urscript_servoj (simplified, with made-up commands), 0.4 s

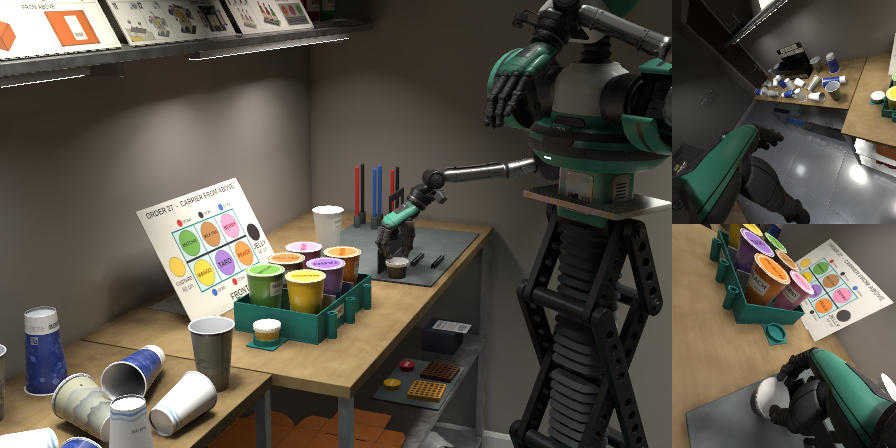R joints -49 9 38 124 38 -49 -9, 205 -455 74, 0 -2 -100, 96 -29 0, 34, tips 15 22 124, 24 70 125, 7 70 125, -10 40 66, -22 39 60. L joints 113 60 -77 120 -96 94 -121, 412 179 530, 0 0 -100, -100 0 0, 96, tips 15 12 123, 21 -106 124, 4 -106 125, -13 -107 122, -28 -104 102. Torso joints 447. Base. Camera 1519 1323 754, -52 -82 -26, -84 54 -1
right: servoj([-0.8547, 0.1652, 0.6599, 2.1708, 0.6584, -0.8508, -0.1581])
right: rq_move(166)
right: set_thumb([0.015, 0.022, 0.124])
right: set_index([0.024, 0.070, 0.125])
right: set_middle([0.007, 0.070, 0.125])
right: set_ring([-0.010, 0.040, 0.066])
right: set_little([-0.022, 0.039, 0.060])
left: servoj([1.9664, 1.0494, -1.3460, 2.1007, -1.6753, 1.6382, -2.1073])
left: rq_move(0)
left: set_thumb([0.015, 0.012, 0.123])
left: set_index([0.021, -0.106, 0.124])
left: set_middle([0.004, -0.106, 0.125])
left: set_ring([-0.013, -0.107, 0.122])
left: set_little([-0.028, -0.104, 0.102])
set_torso([0.447])
set_base([0.000, 0.000, 0.0000])

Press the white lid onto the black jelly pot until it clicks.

right: servoj([-0.8492, 0.1642, 0.6506, 2.1532, 0.6554, -0.8364, -0.1649])
right: rq_move(178)
right: set_thumb([0.015, 0.025, 0.124])
right: set_index([0.023, 0.070, 0.126])
right: set_middle([0.007, 0.068, 0.125])
right: set_ring([-0.010, 0.040, 0.067])
right: set_little([-0.021, 0.039, 0.060])
set_base([0.000, 0.000, -0.0002])
